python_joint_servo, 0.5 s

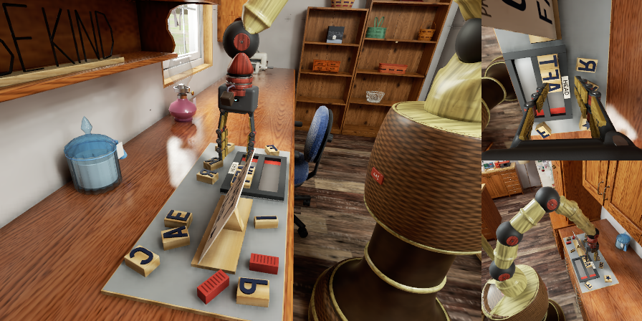R joints 0 31 23 93 0 33 108, 619 1 86, 1 0 -100, 95 -32 0, 58. Torso joints 228. Camera 656 652 396, -7 -89 -45, -100 6 4
arm.servo_j([0.002, 0.539, 0.393, 1.619, 0.007, 0.581, 1.885])
arm.gripper.move(0.058)
torso.move(0.228)

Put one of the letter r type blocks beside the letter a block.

arm.servo_j([-0.021, 0.699, 0.326, 1.410, 0.002, 0.697, 2.056])
arm.gripper.move(0.064)
